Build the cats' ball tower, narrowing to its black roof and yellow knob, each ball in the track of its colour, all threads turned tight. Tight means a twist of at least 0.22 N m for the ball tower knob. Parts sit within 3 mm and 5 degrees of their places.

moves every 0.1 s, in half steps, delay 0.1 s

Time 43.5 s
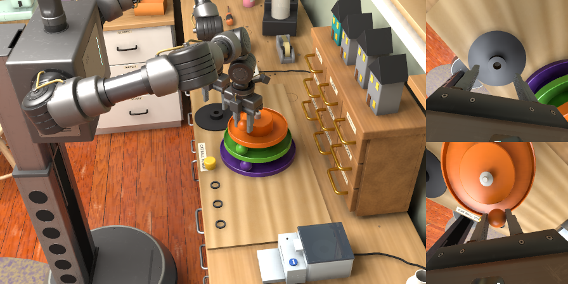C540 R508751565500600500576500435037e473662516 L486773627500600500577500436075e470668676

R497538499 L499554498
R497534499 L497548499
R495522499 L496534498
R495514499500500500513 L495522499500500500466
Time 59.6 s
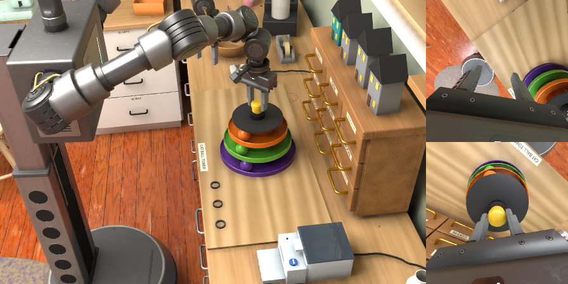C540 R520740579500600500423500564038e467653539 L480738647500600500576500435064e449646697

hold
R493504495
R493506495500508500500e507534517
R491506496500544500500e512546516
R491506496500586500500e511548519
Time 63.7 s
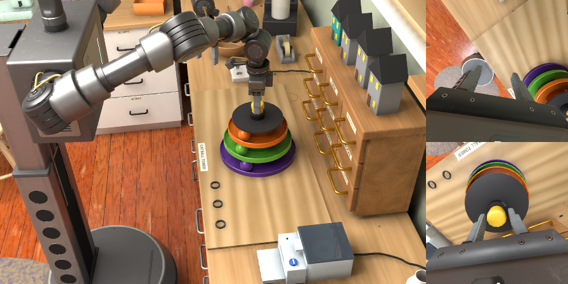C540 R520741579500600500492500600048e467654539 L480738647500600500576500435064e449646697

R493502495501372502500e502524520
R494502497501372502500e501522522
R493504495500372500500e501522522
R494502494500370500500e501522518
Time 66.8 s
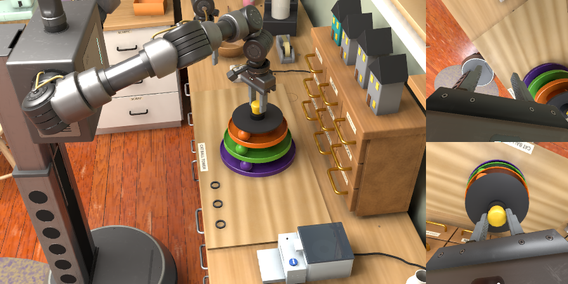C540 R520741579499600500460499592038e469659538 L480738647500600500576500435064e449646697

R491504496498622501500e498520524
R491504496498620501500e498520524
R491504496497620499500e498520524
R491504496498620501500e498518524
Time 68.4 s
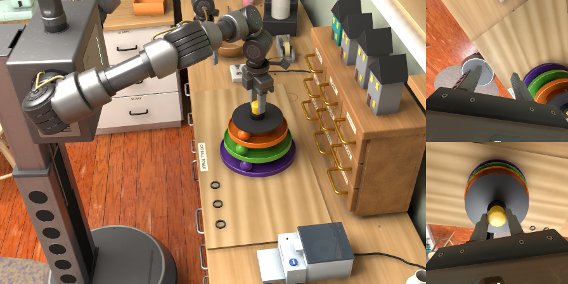C540 R520741579500600500524500403038e470660538 L480738647500600500576500435064e449646697

R491504496500524500500
R491504496501456502500
R491504496500404500500
R492502493500378500500
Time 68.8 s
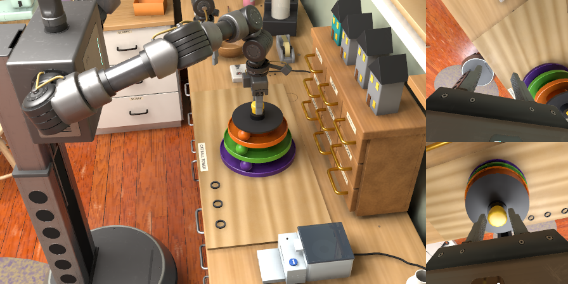C540 R520741579500600500523500403048e469658538 L480738647500600500576500435064e449646697

R492502493500374500500
R493502495500372500500e495504524
R493504495500370500500e500516521
R494504497501370502500e502524520
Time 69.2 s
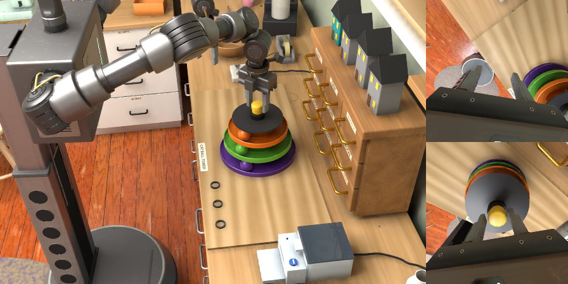C540 R520741579500600500590500456048e468654539 L480738647500600500576500435064e449646697

R493504495501374502500e502524520
R493504495500372500500e500520521
R493502495500372500500e500520521
R493502495500372500500e500520521
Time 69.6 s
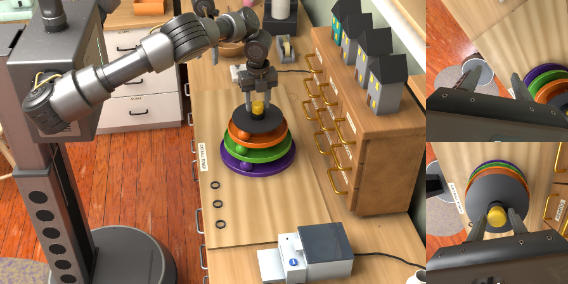C540 R520741579500600500591500542048e468654539 L480738647500600500576500435064e449646697

R493502495500374500500e502522520
R493504495500372500500e501522518
R493504495500372500500e502522520
R493504495500372500500e501522522
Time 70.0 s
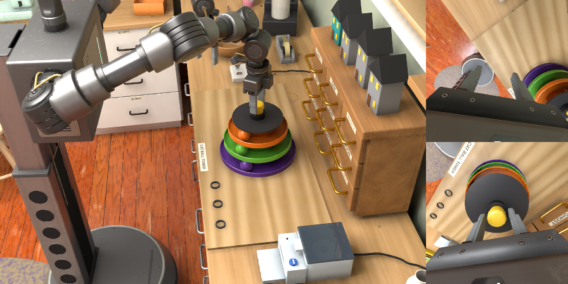C540 R520741579500600500525500597048e468654539 L480738647500600500576500435064e449646697

R493502495501372502500e500520521
R493504495501372502500e500522521
R493502495500372500500e502522520
R494504497500372500500e500522521
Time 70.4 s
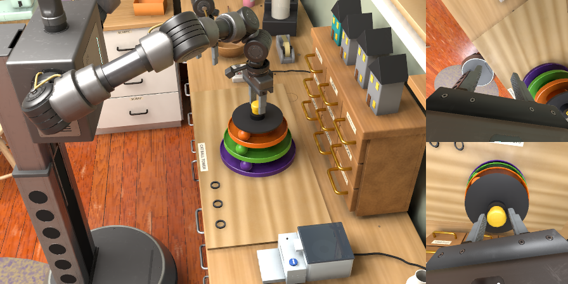C540 R520741579499600500441500581048e468654539 L480738647500600500576500435064e449646697

R494502494500370500500e502522520
R493504495500370500500e502522520
R493502495500372500500e501520518
R493504495501374502500e500522521
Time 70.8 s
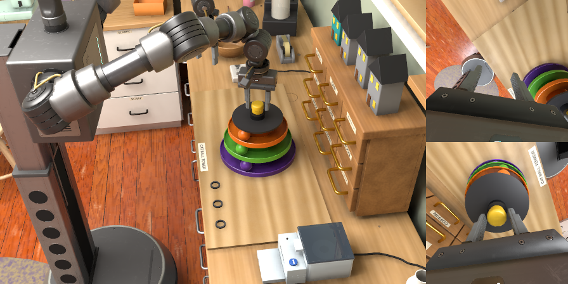C540 R520741579500600500400500504048e468654539 L480738647500600500576500435064e449646697

R495502496501372502500e498514520
R496502498500372500500
R494500497500380500485
R494502497500420500500
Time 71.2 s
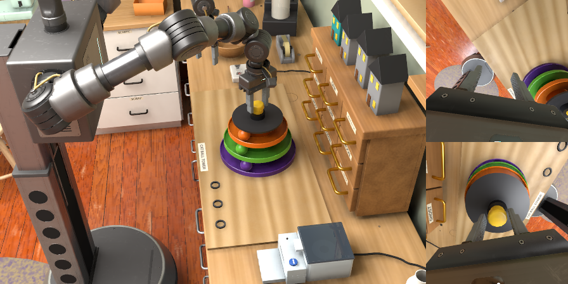C540 R520741579500600500433500425048e466651540 L480738647500600500576500435064e449646697

R494502497500466500500
hold
hold
hold
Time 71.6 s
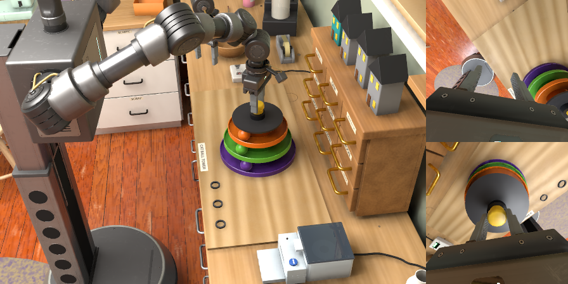C540 R520741579500600500455500411038e465649541 L480738647500600500576500435064e449646697

hold
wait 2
R495504496502548499500
R494504497500594500500
R494504497500618500500
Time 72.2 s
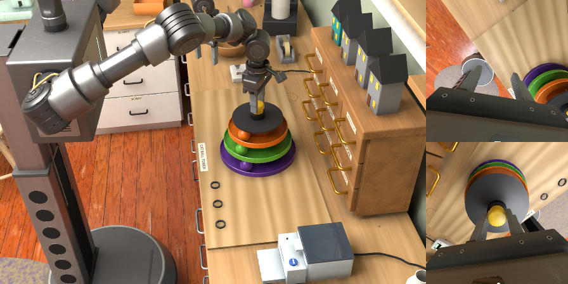C540 R520741579500600500438500422038e466651540 L480738647500600500576500435064e449646697

R493504495500620500500
R491504496500622500500
R491504496500622500500
R490506494500620500500
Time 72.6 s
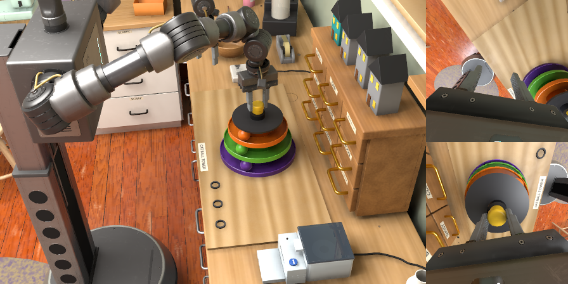C540 R520741579500600499400500493038e469657539 L480738647500600500576500435064e449646697

R490506494500620500500e506538518
R490506494500620500500e502526520
R490506494500618500500e500520523
R490506494500618500500e501522525
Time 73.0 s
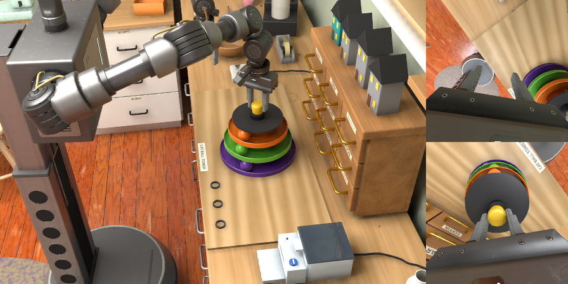C540 R520741579499600500427500568038e469659538 L480738647500600500576500435064e449646697

R488506495500620500500e501524522
R488506495498622501500e499520522
R488506495498620501500e498518524
R488506495498620501500e498518524
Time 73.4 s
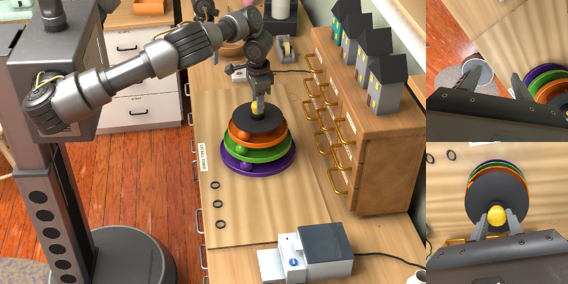C540 R520741579500600500501500600038e470659538 L481738647500600500576500435064e449646697

R488506495498620501500e498520524
R488506495498620501500e499522526
R489506497498618501500e497522527
R489506497498618501500e497520527
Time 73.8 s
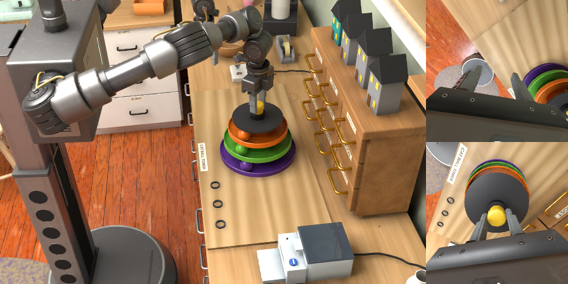C540 R520741579500600500574500567038e470659537 L480738647500600500576500435064e449646697

R489506497498620501500e497520527
R489506497499620503500e497518527
R489506497501620502500e499518526
R489506497501620502500e500520523
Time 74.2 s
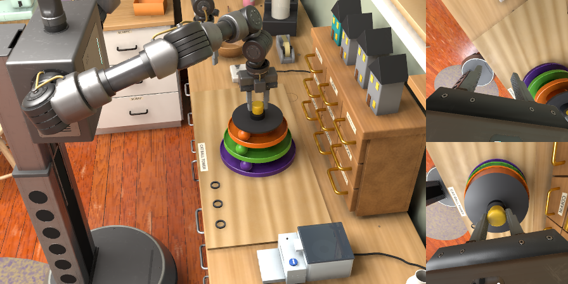C540 R520741579500600500600500491038e470659538 L480738647500600500576500435064e449646697

R491506496501622502500e500520523
R491506496500620500500e499520526
R491506496500618500500e499520526
R491506496500618500500e501524525
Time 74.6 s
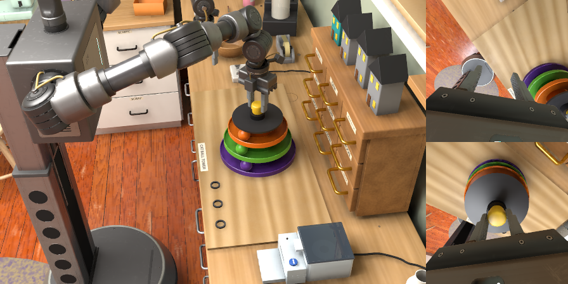C540 R520741579500600500561500421038e470659538 L480738647500600500576500435064e449646697

R491506496500614500510e503534529
R491506496500574500500e502532527
R491506496500522500500
R491506496500456500500
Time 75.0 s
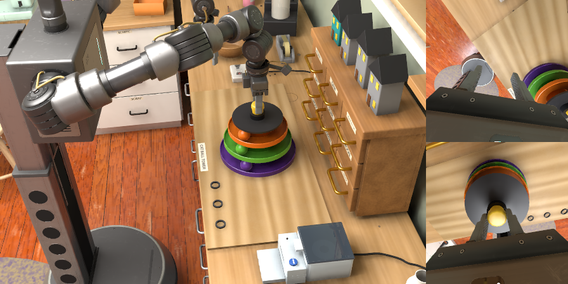C540 R520741579500600500502500400046e470661538 L480738647500600500576500435064e449646697

R491504496500404500500
R493502495500376500500
R493500495500372500500
R493502495501374502500
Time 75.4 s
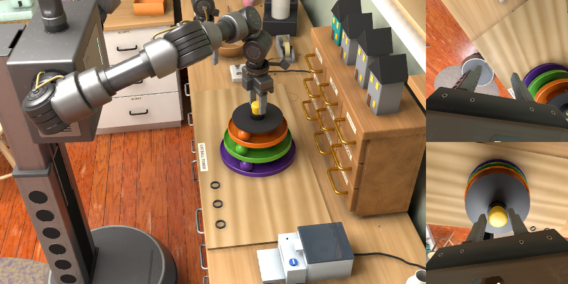C540 R520742579500600500562500421048e469657538 L480738647500600500576500435064e449646697

R493502495501370502500e494504522
R493504495500370500500e499514522
R493502495500372500500e501520518
R493504495500374500500e502522520
